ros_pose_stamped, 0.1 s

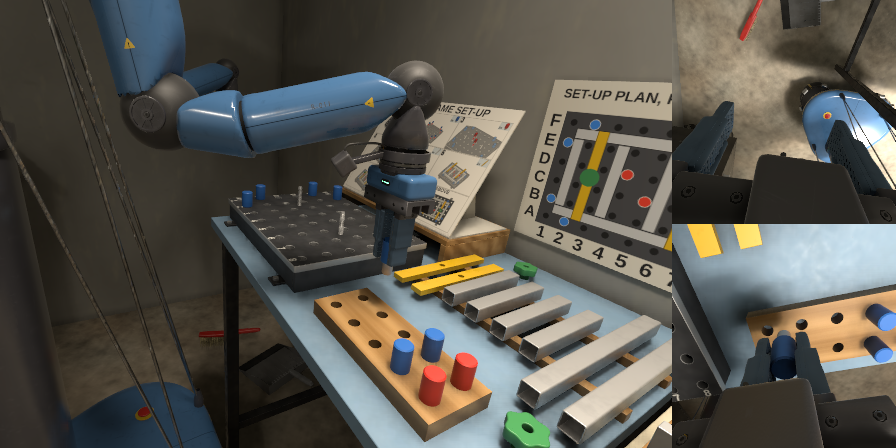R 390 -415 113, 0 -1 -100, -6 -100 1, 24. L 433 464 132, 0 0 -100, 0 -100 0, 94. Base. Camera 35 -772 331, 54 77 -34, 83 -55 9
right_pose: {position: {x: 0.3901, y: -0.4150, z: 0.1128}, orientation: {x: 1.000, y: -0.028, z: -0.001, w: 0.006}}
right_gripper: {position: 0.0238}
left_pose: {position: {x: 0.4333, y: 0.4641, z: 0.1317}, orientation: {x: -1.000, y: 0.000, z: 0.000, w: 0.000}}
left_gripper: {position: 0.0940}
base: {forward: 0.0000, left: 0.0000, turn_left: 0.000}

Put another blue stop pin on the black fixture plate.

right_pose: {position: {x: 0.4306, y: -0.3744, z: 0.1125}, orientation: {x: 1.000, y: -0.028, z: 0.001, w: 0.003}}
right_gripper: {position: 0.0128}
left_pose: {position: {x: 0.4333, y: 0.4642, z: 0.1316}, orientation: {x: -1.000, y: 0.000, z: 0.000, w: 0.000}}
